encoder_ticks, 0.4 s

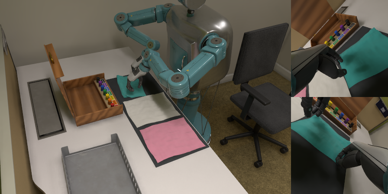R joints 89 29 -111 140 -145 102 -53, 359 -107 17, -9 2 -100, 98 -20 -9, 0, tips 16 53 121, 21 59 124, 5 40 121. L joints 89 27 -93 123 45 -89 94, 445 44 58, -14 -3 -99, -99 7 14, 26, tips 15 -26 124, 21 -67 125, 4 -67 126. Torso joints 200. Base. Camera 917 1073 955, -35 -67 -65, -90 42 5
3066,2376,780,3646,401,3205,1444,0,16,53,121,21,59,124,5,40,121,3059,2354,992,3444,2564,1041,3114,26,15,-26,124,21,-67,125,4,-67,126,200,0,0,2048

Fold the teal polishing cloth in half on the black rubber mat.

3096,2373,780,3649,428,3198,1443,0,19,74,109,20,42,117,5,36,119,3058,2354,991,3445,2563,1042,3114,26,15,-26,124,21,-67,125,4,-68,125,201,0,0,2048
